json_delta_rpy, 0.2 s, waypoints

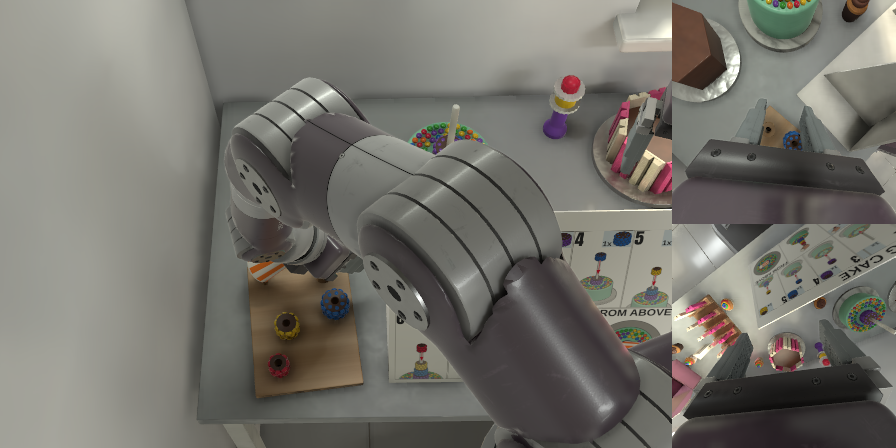R 340 -86 307, 0 0 -100, 55 83 0, 94. L 458 253 90, 21 -47 -86, -92 -39 -1, 48. Base. Camera -1 359 1004, 47 -10 -87, -26 -97 -3

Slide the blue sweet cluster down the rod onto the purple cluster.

{"right": {"position": {"x": -0.1, "y": 0.0, "z": 0.1}, "rotation": {"roll": -0.1, "pitch": 0.0, "yaw": 0.5}}, "left": {"position": {"x": -47.4, "y": 30.7, "z": -16.5}, "rotation": {"roll": 0.5, "pitch": 0.4, "yaw": -2.5}}, "base": {"forward": 0.0, "left": -0.2, "turn_left": 0.0}}
